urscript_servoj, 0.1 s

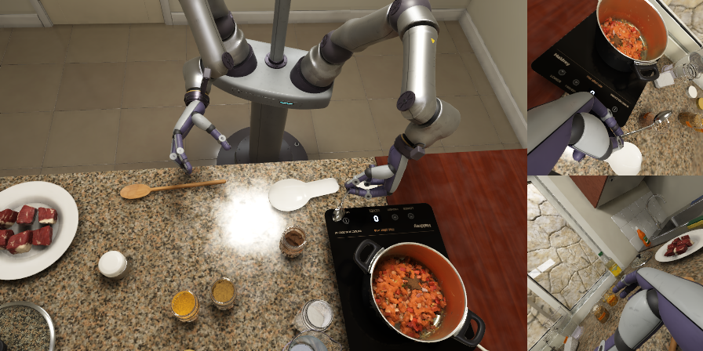R joints -24 24 119 26 -41 45, 605 -72 178, 64 73 -24, 75 -66 0, 95, tips 16 -4 137, 28 107 138, 5 107 138, -17 108 134. L joints 6 24 73 7 59 73, 590 297 155, 24 -86 -46, -36 -51 78, 0, tips 16 -45 136, 23 -58 137, 5 -58 137, -11 -28 71. Camera 1029 120 945, -47 -5 -88, -21 98 6
servoj([-0.4204, 0.4232, 2.0690, 0.4545, -0.7173, 0.7931]) # right
rq_move(25) # right
set_thumb([0.016, -0.004, 0.137]) # right
set_index([0.028, 0.107, 0.138]) # right
set_middle([0.005, 0.107, 0.138]) # right
set_ring([-0.017, 0.108, 0.134]) # right
servoj([0.1021, 0.4246, 1.2767, 0.1267, 1.0300, 1.2816]) # left
rq_move(255) # left
set_thumb([0.016, -0.045, 0.136]) # left
set_index([0.023, -0.058, 0.137]) # left
set_middle([0.005, -0.058, 0.137]) # left
set_ring([-0.011, -0.028, 0.071]) # left

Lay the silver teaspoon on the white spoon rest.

servoj([-0.4199, 0.4228, 2.0696, 0.4525, -0.7172, 0.7947]) # right
set_index([0.027, 0.107, 0.138]) # right
set_middle([0.005, 0.108, 0.138]) # right
servoj([0.0509, 0.4706, 1.2455, 0.0203, 1.0904, 1.1581]) # left
set_thumb([0.017, -0.058, 0.132]) # left
set_index([0.022, -0.049, 0.133]) # left
set_middle([0.005, -0.052, 0.135]) # left
